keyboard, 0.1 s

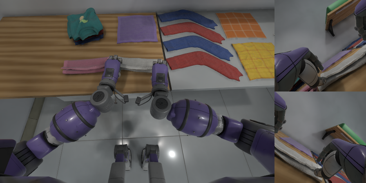R 88 453 321, 7 71 70, 7 -70 71, 21, tips 15 29 125, 21 65 125, 4 65 125, -13 65 122. L -88 455 343, 8 71 70, -8 70 -71, 20, tips 15 -29 124, 21 -65 125, 4 -65 126, -13 -65 122. Base. Head 0 66. Camera 1262, 0 91 41, 100 0 0

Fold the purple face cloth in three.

R> r1 s5 k1 z3 thumb 0 -1 0 index 0 2 0 middle 0 2 0 ring 0 2 0 L> a1 r2 s5 k1 z4 thumb 0 3 0 index 0 -2 0 middle 0 -1 0 ring 0 -3 0
